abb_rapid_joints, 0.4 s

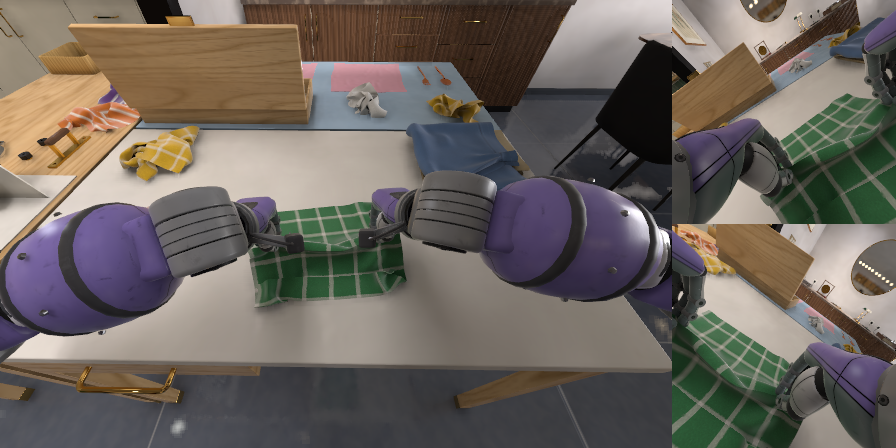R joints 88 45 -71 132 31 -87 72, 468 -79 873, 6 4 -100, 99 13 7, 0, tips 15 43 122, 21 56 125, 5 55 124, -12 52 121. L joints 76 44 -60 137 25 -99 75, 449 111 874, 7 -3 -100, -99 -7 -7, 0, tips 17 -44 121, 21 -58 125, 4 -57 124, -13 -55 122. Torso joints 375. Base. Head 0 50. Camera 180 0 1249, 64 0 -77, 0 -100 0
T_ROB_R: MoveAbsJ [88.1,44.8,-71.5,131.8,31.0,-86.6,71.9], vmax, fine, tool0;
T_ROB_R: g_MoveTo 0.0;
T_ROB_R: Set_thumb [15.4,43.4,122.1];
T_ROB_R: Set_index [20.8,56.2,125.1];
T_ROB_R: Set_middle [4.5,54.6,124.2];
T_ROB_R: Set_ring [-12.4,51.9,121.5];
T_ROB_L: MoveAbsJ [76.1,44.4,-60.0,137.2,24.7,-99.2,75.0], vmax, fine, tool0;
T_ROB_L: g_MoveTo 0.0;
T_ROB_L: Set_thumb [17.2,-44.1,121.4];
T_ROB_L: Set_index [21.0,-57.9,124.6];
T_ROB_L: Set_middle [3.7,-56.7,124.2];
T_ROB_L: Set_ring [-12.5,-55.2,122.1];
Set_torso [374.7];
Set_base [0.0,0.0,0.0];
Set_head [-0.1,50.0];

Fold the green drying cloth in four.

T_ROB_R: MoveAbsJ [92.7,44.4,-69.6,131.3,35.3,-88.6,71.5], vmax, fine, tool0;
T_ROB_R: Set_thumb [16.6,54.3,118.2];
T_ROB_R: Set_index [20.5,46.8,122.0];
T_ROB_R: Set_middle [4.6,52.8,123.4];
T_ROB_R: Set_ring [-12.4,51.7,121.4];
T_ROB_L: MoveAbsJ [80.4,42.9,-57.0,135.5,29.1,-100.3,71.7], vmax, fine, tool0;
T_ROB_L: Set_thumb [16.8,-52.6,118.3];
T_ROB_L: Set_index [20.9,-49.9,121.6];
T_ROB_L: Set_middle [4.3,-55.0,123.5];
T_ROB_L: Set_ring [-12.5,-54.7,122.1];
Set_head [0.0,49.8];
